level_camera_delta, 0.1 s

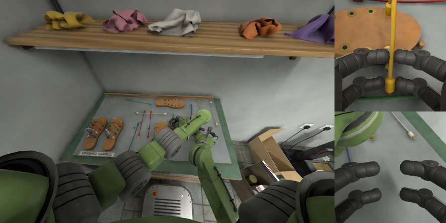R 229 606 315, 39 57 72, 88 0 -47, 21, tips 18 -18 131, 18 19 131, -18 19 131, -18 -19 131. L 17 688 401, -77 63 9, 7 -5 100, 2, tips 18 10 131, 18 -8 132, -18 -13 131, -18 13 131. Base. Camera 727, 0 78 62, 100 0 0

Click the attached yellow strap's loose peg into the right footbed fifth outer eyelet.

R500500500500500500499t500499500i500500500m500500500r500500500 L500500500500500500498t500499499i500502499m500501499r500498500 B500500500
